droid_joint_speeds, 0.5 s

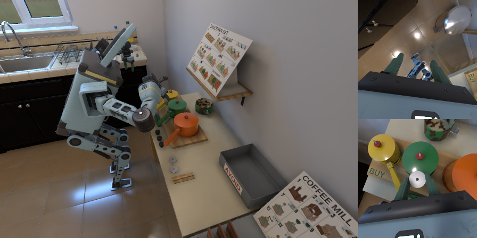R joints 120 57 -73 134 -108 81 46, 483 -182 935, 50 23 -83, 49 -87 6, 40. L joints 126 99 -71 136 106 -106 -100, 300 424 935, -1 1 -100, 66 -75 -1, 70. Torso joints 312. Base. Camera 230 -1246 1602, 24 75 -62, 95 -31 -1

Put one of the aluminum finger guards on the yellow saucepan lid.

[0.02, -0.86, -0.21, -0.47, -0.44, 0.12, 0.32, 0.73, -0.01, 0.00, -0.01, 0.01, -0.01, 0.01, 0.00, 0.36, 0.005, 0.000, 0.000, 0.000]
